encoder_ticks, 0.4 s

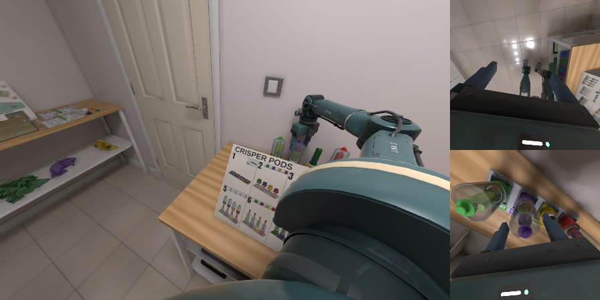R joints 36 88 -40 55 -90 87 -12, 314 -721 163, -1 0 -100, -37 -93 0, 71. L joints 129 43 -111 89 117 -97 43, 473 236 385, 0 0 -100, 0 -100 0, 110. Torso joints 428. Base. Head -41 36. Camera 95 -58 572, 61 -53 -58, -66 -75 0
2461,3044,1599,2670,1026,3034,1909,71,3510,2532,786,3059,3384,944,2536,110,428,0,0,2048,1581,2455

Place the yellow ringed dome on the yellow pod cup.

2556,3184,1554,2860,1093,3119,2006,71,3509,2532,785,3061,3383,945,2537,110,429,0,0,2048,1580,2455
